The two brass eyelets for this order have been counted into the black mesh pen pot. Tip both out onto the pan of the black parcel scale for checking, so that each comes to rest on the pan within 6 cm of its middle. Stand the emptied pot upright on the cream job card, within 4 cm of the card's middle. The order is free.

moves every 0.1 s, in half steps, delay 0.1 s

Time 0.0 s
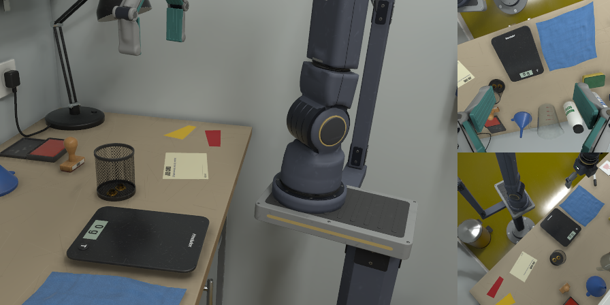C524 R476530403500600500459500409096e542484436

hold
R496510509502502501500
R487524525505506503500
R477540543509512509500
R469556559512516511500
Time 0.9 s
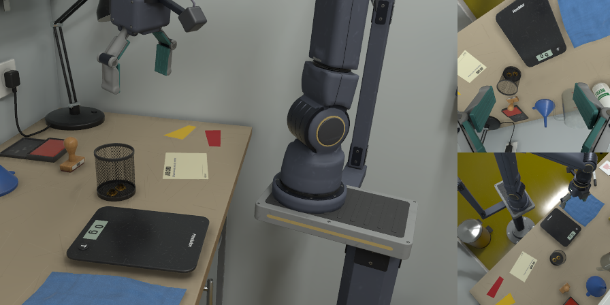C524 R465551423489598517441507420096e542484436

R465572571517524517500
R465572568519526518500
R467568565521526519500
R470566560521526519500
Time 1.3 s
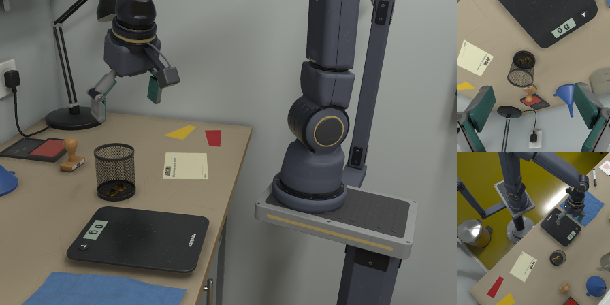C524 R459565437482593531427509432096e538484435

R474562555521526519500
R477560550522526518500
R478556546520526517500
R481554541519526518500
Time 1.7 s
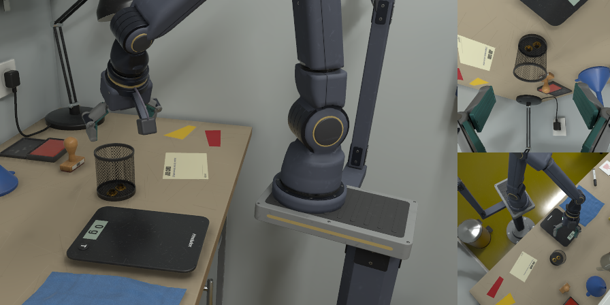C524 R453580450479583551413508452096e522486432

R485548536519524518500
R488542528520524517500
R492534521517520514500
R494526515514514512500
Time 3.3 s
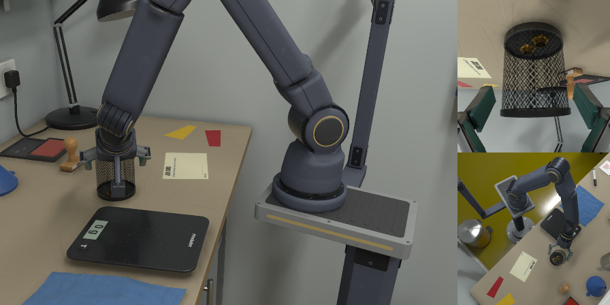C524 R445606471481569569404500473096e492500426

hold
R499502502
hold
R500500500
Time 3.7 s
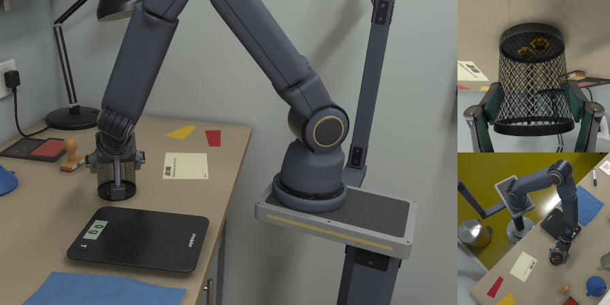C524 R444608473480569569404500473077e490502425

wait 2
R503476495497500498500
R506454487492500497500
R510454478482500495500
R516464470471502492500
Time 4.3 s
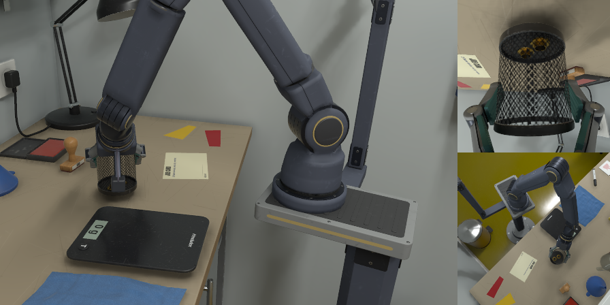C524 R445603471481572567404500472077e495499427

R518472461465500490500
R520478458464500489500
R523484450464500489500
R526490442461500490500
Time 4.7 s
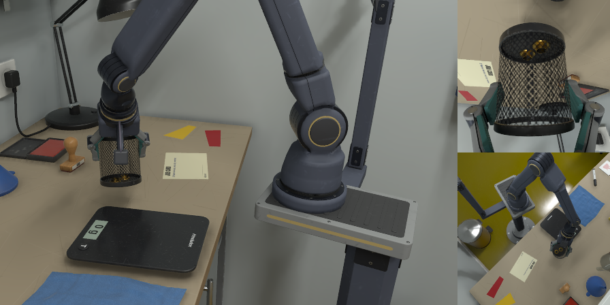C524 R449596464487587548404500473077e507491434

R529494437461500490500
R530498436462500488500
R531502434462500488500
R533506433464500489500
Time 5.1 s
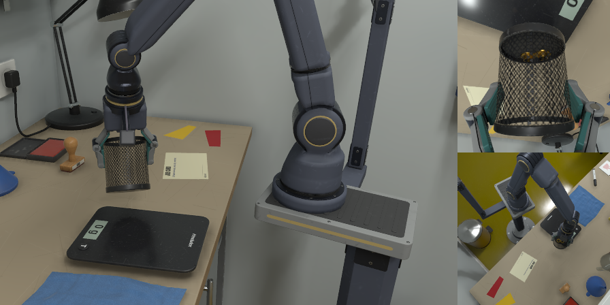C524 R455594450494597521404500472077e514489438

R534510434464500489500
R534514434462500488500
R531516434460502487500
R530518436462502488500
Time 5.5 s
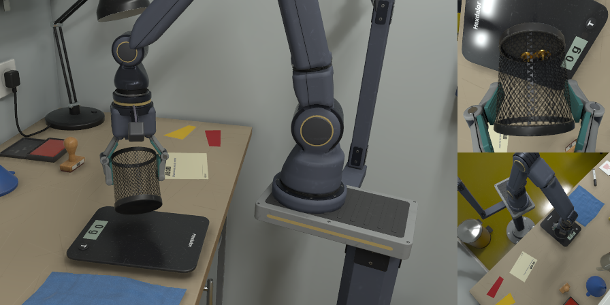C524 R463597434503600490404500472077e515488440

R531518439461500490500
R530520440461500490500
R527522443462500488500
R528524446462500488500
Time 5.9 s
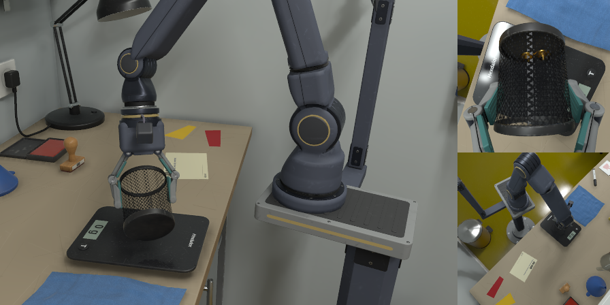C524 R469600422509594466404499473077e512490444

R524524451464500489500
R523522457468500490500
R517516468474500492500
R509512480482500495500
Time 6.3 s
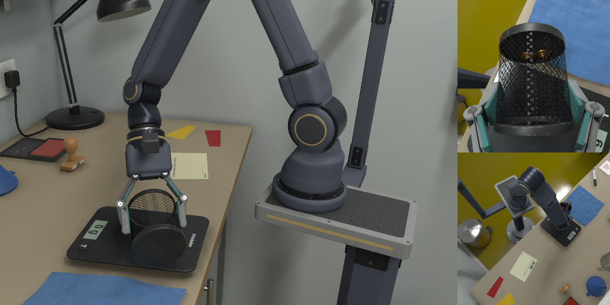C524 R475606410517579441404500472077e500497453

R505506489490500498500
hold
hold
hold
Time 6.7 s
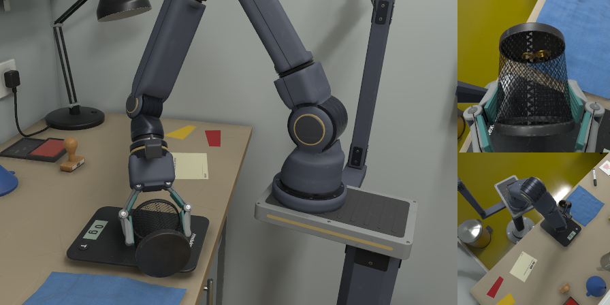C524 R476607408518574436404500472077e498499455

R498502503494500498500
R499506504488502496500
R499506504486502495500
R499504504488500496500
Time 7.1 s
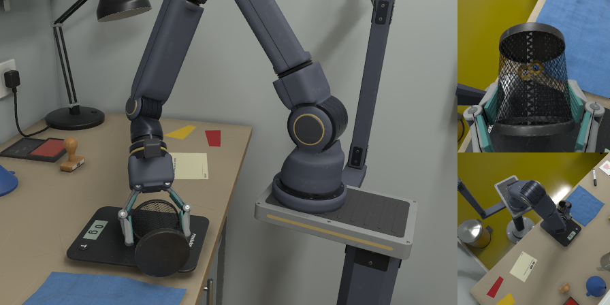C524 R475608409519571432404500473077e496501458

R499502504490498498500
R500502503490500498500
R499500502492500497500
R499498502494500498500
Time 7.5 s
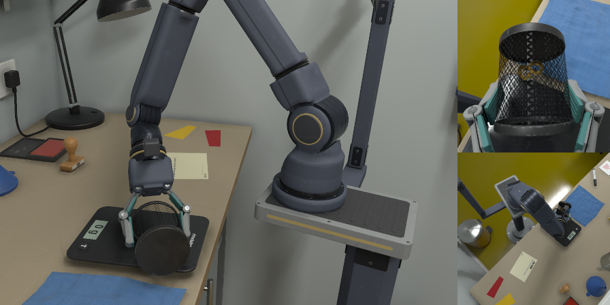C524 R475609409521564426404500473077e493505463

R499498502494500498500
R499498502492500497500
R500498500492500497500
R500498500494500498500
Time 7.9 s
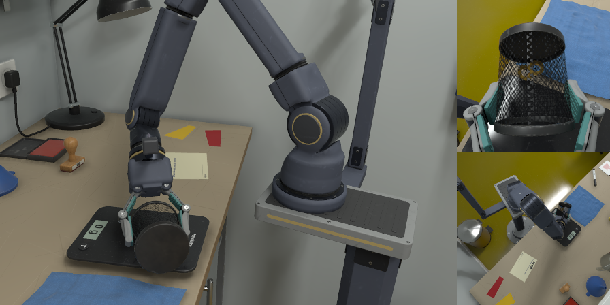C524 R475608410522560423404500473077e492506465

R501498498494500498500
R501498498494500498500
R501498498494500498500
R501498498492500497500
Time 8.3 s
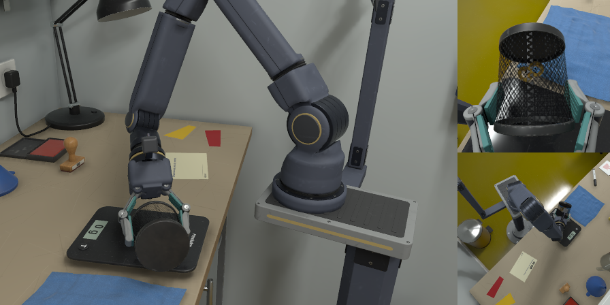C524 R475608409523556420404500473077e491509467

R501498498491500499500
R500498497493500500500
R500498497494500498500
R501498498494500498500
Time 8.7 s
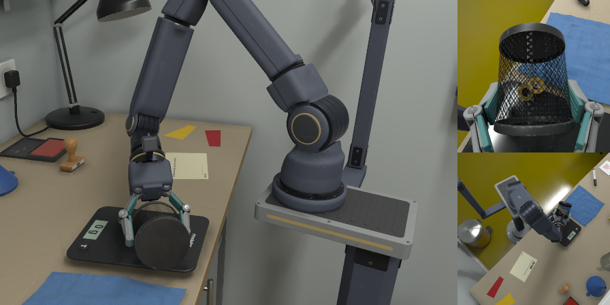C524 R475607409523551417404500473077e490510469

R500498500494500498500
R500498500492500497500
R501498498492500497500
R501498498494500498500
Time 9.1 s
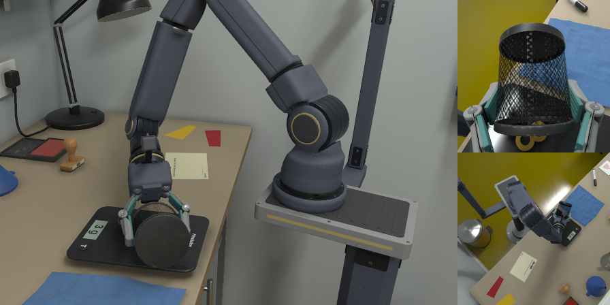C524 R475607409524547415404500473077e489513471

R500498497492500497500
R500498497491500499500
R501498498491500499500
R501496498491500496500
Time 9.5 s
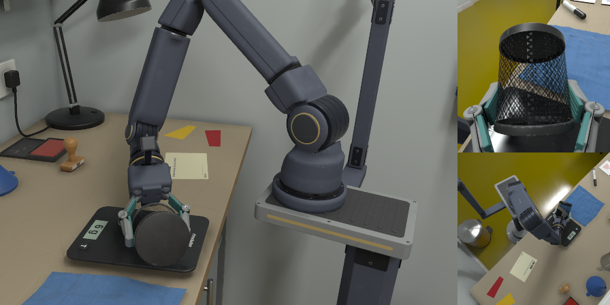C524 R475607408525541412404500473077e488516473

R501496498491500496500
R500498497490500498500
R500498497490500498500
R501498498490500498500
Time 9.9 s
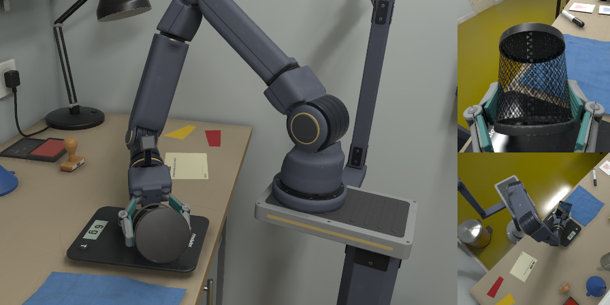C524 R476606408526534410404500473077e487519475

hold
hold
hold
R499498502506502502500
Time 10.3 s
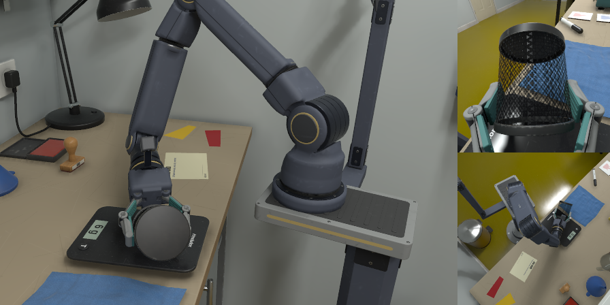C524 R476606408526529408404500473077e486521477

R500494503515506503500
R500490507523508506500
R500488514527510507500
R499486522530510506500
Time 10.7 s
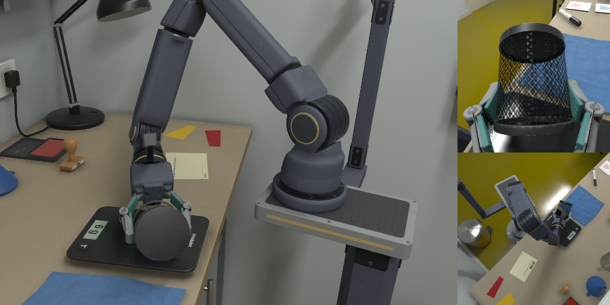C524 R476605408522540411403500476077e490514474

R499486529533510506500
R500486534535510505500
R500486542535512505500
R500488552534512504500
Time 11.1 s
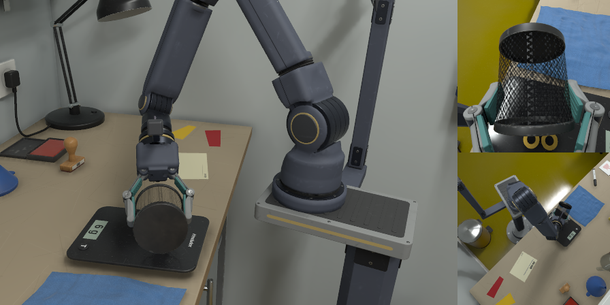C524 R476602415512562422401500485077e501500464

R501488557534510504500
R501488562535512502500
R501488564536512501500
R502488570536510501500
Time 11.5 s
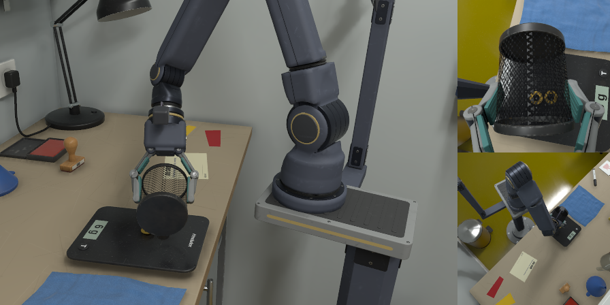C524 R476599427503580441400500494077e514491453

R503490576534510500500
R501490582534512500500
R500492583536512498500
R502492584537512496500
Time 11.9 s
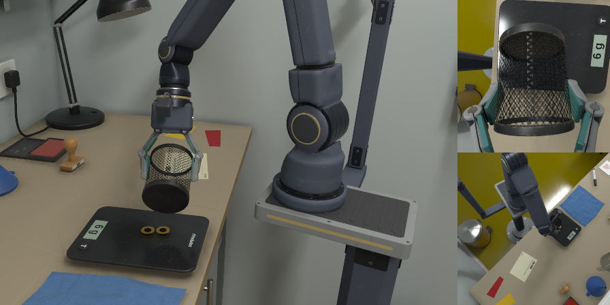C524 R476596444499593464400500503077e523487447

R502494587537510496500
R503494590537510496500
R503496590537512496500
R503498590535512495500
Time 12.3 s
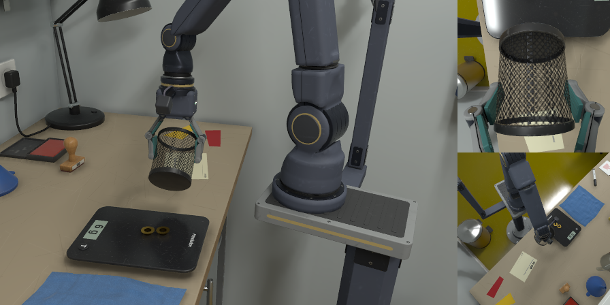C524 R477595463499600491401500512077e526486444

R502500587535510492500
R502500584536512491500
R503502583537512492500
R504506578536510491500
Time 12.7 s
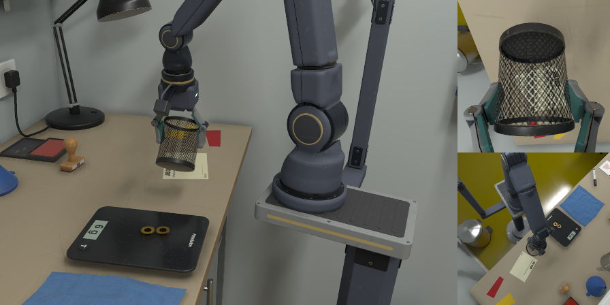C524 R478594484505598520403500523077e521487447

R503508573536510491500
R502512567536512491500
R502514560534512490500e446520514
R502516550534510487500e442524510
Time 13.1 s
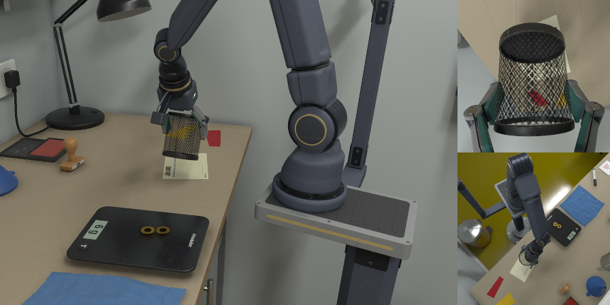C524 R479596498513590541405500530077e514490448

R501518540534510487500e436530504
R503522531531510487500
R503524524528510488500
R501528516517506493500
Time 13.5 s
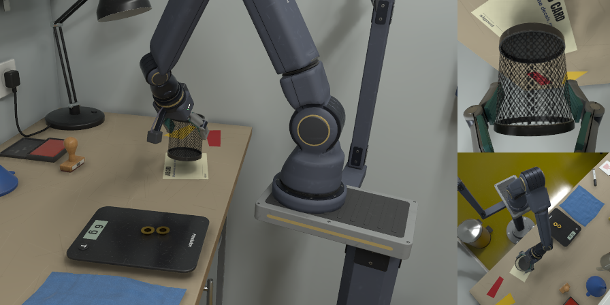C524 R479600508525576560408500538077e501496450

R500532510508502496500
R499528504
R500520500502500501519
R501510498
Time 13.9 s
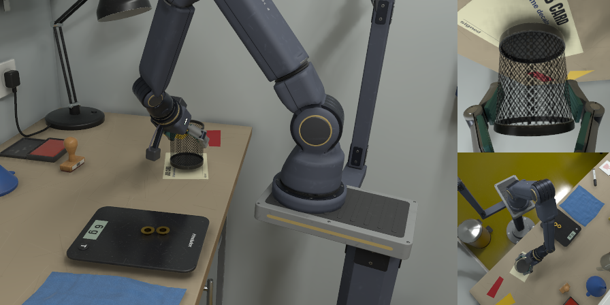C524 R479607510530569566409500541077e491503450

R500504500
R500502500
hold
hold
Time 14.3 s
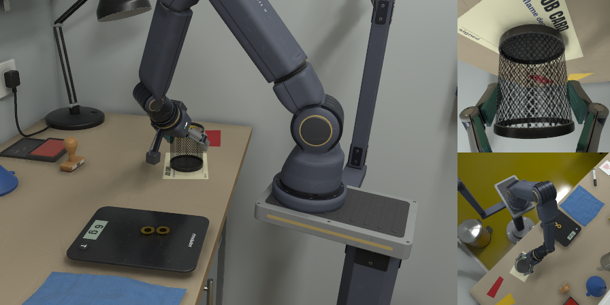C524 R479608510529569566409500541089e490503450

hold
hold
hold
hold
R494486488
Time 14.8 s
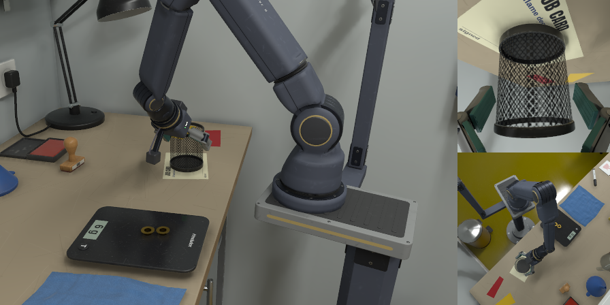C524 R480608510529569566409500541096e490503450

R488468475
R485452465
R483440461
R484434464
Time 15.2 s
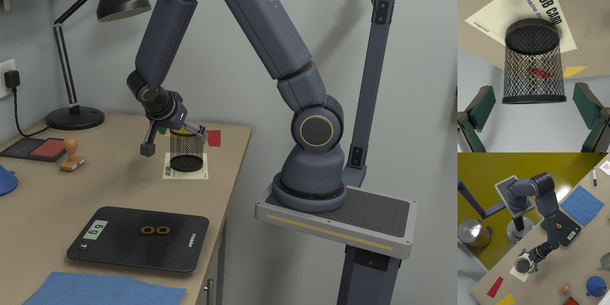C524 R477600504529570566409499541096e495499447

R486434471
R491444479
R495460487
R496480495
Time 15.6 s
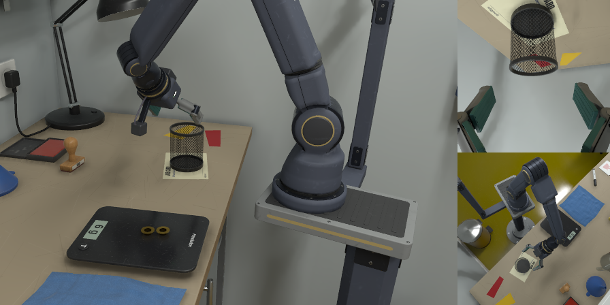C524 R474586498529570566409499541096e505493443

R498494499
hold
R500500500
hold
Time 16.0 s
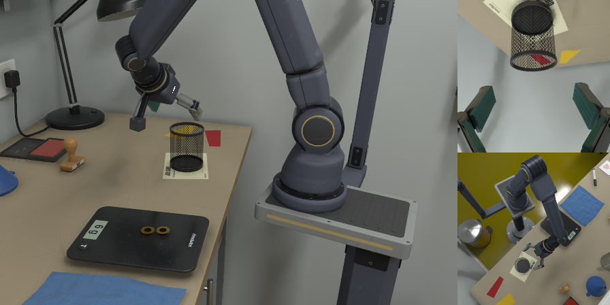C524 R474585498529569566409500541096e506492442

hold
hold
hold
hold
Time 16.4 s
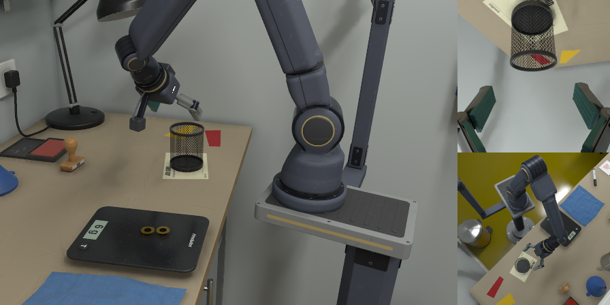C524 R474585498529569566409500541096e506492442

hold
hold
hold
hold
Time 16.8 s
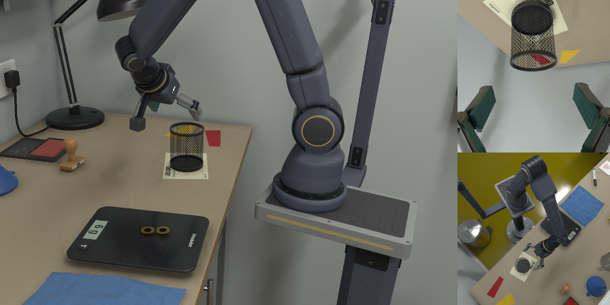C524 R474585498529569566409500541096e506492442

done
